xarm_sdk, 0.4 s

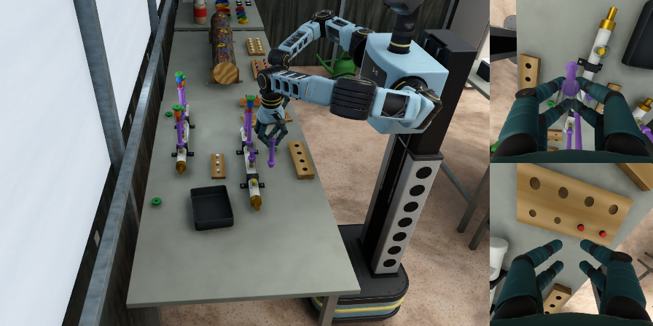R 371 -296 85, 0 1 -100, -86 -50 0, 24, tips 19 -20 131, 19 20 131, -19 20 131, -19 -20 131. L 451 83 184, -4 -2 -100, 97 26 -4, 9, tips 19 12 130, 19 -14 130, -19 -5 128, -19 5 128. Base. Camera 637 1142 904, -8 -79 -61, -100 8 2
right.set_servo_cartesian([370.8, -296.1, 85.3, 180.0, 0.4, -59.8])
right.set_gripper_position(186)
right.move_thumb(18.8, -20.2, 130.7)
right.move_index(18.6, 20.4, 131.1)
right.move_middle(-18.6, 20.2, 130.7)
right.move_ring(-18.6, -20.4, 130.8)
left.set_servo_cartesian([450.6, 83.3, 183.7, -177.6, 0.4, 104.8])
left.set_gripper_position(68)
left.move_thumb(19.0, 11.5, 129.6)
left.move_index(18.6, -13.6, 130.2)
left.move_middle(-18.6, -5.1, 127.9)
left.move_ring(-18.6, 4.7, 128.0)
base.move(0.0, 0.0, 0.0)

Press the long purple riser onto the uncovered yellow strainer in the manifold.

right.set_servo_cartesian([358.3, -312.6, 54.3, 179.8, 0.3, -59.8])
right.set_gripper_position(187)
right.move_thumb(18.8, -20.6, 130.7)
right.move_index(18.6, 20.5, 131.1)
right.move_middle(-18.6, 20.3, 130.6)
right.move_ring(-18.6, -20.0, 130.8)
left.set_servo_cartesian([504.8, 126.6, 197.4, -177.0, -0.2, 104.9])
left.set_gripper_position(0)
left.move_thumb(18.9, -9.4, 118.6)
left.move_index(18.6, 20.3, 109.2)
left.move_middle(-18.6, 20.4, 110.3)
left.move_ring(-18.6, -21.2, 110.0)
